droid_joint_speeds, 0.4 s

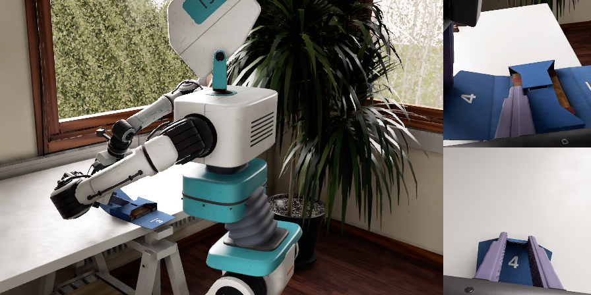R joints 94 18 -112 90 -114 68 -89, 571 -78 58, 43 -8 -90, -17 -99 0, 35. L joints 57 29 -78 78 -59 51 -78, 456 -48 30, -14 -84 -52, -99 17 0, 0. Torso joints 296. Base. Camera -539 1219 695, 42 -86 -28, -89 -45 2

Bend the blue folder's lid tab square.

[0.04, -0.21, -0.38, 0.96, -1.40, 0.88, 1.42, 0.79, 0.00, 0.00, 0.00, 0.00, 0.00, 0.00, 0.00, 1.00, -0.001, 0.000, 0.000, 0.000]
